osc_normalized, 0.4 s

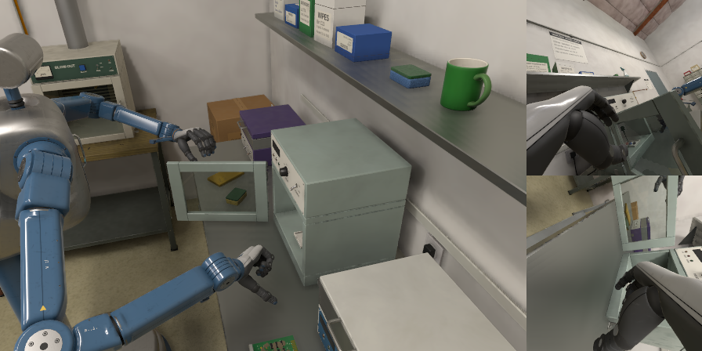R 591 -570 75, 61 -28 -75, 43 90 1, 82, tips 21 -4 177, 22 137 178, 9 62 105, -14 57 94, -31 56 84. L 629 37 260, 9 -83 -56, -30 51 -81, 56, tips 22 -28 177, 30 -105 178, 6 -106 178, -18 -106 173, -39 -108 155. Camera 132 -1372 1051, 42 74 -52, 86 -51 -4

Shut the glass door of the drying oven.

[-0.194, -0.523, -0.027, 0.004, 0.036, -0.060, -0.21, 0.000, 0.000, 0.000, 0.000, 0.000, 0.000, 0.000, 0.000, 0.000, 0.000, 0.000, 0.000, 0.000, 0.000, 0.000, -0.114, -0.043, -0.066, 0.156, -0.220, -0.148, 0.19, 0.000, 0.000, 0.000, 0.000, 0.000, 0.000, 0.000, 0.000, 0.000, 0.000, 0.000, 0.000, 0.000, 0.000, 0.000]
